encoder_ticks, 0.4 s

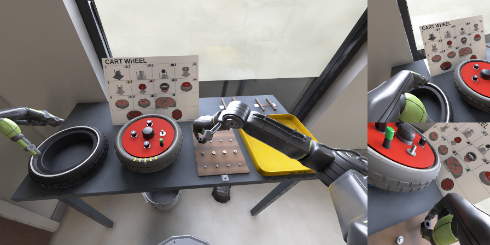R joints 54 41 -59 110 55 -68 20, 486 -102 35, 0 0 -100, 77 64 0, 4, tips 15 34 124, 15 60 125, 7 45 63, -10 42 56, -22 42 51. L joints 114 98 -102 116 -75 58 -153, 402 360 198, 1 -50 -87, -100 -2 0, 96, tips 15 12 123, 21 -106 124, 4 -106 125, -13 -107 122, -28 -104 102. Torso joints 352. Base. Head -4 45. Camera 102 -4 524, 71 -5 -71, -7 -100 0
2662,2519,1376,3295,2669,1275,2271,4,15,34,124,15,60,125,7,45,63,-10,42,56,-22,42,51,3347,3168,893,3364,1193,2708,304,96,15,12,123,21,-106,124,4,-106,125,-13,-107,122,-28,-104,102,352,0,0,2048,2002,2559

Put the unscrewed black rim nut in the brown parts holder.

2650,2519,1372,3289,2658,1288,2268,2,15,33,124,16,61,125,7,45,63,-10,41,56,-21,41,51,3347,3168,893,3364,1193,2709,304,96,15,12,123,21,-106,124,4,-106,125,-13,-107,122,-28,-104,102,352,0,0,2048,2002,2559
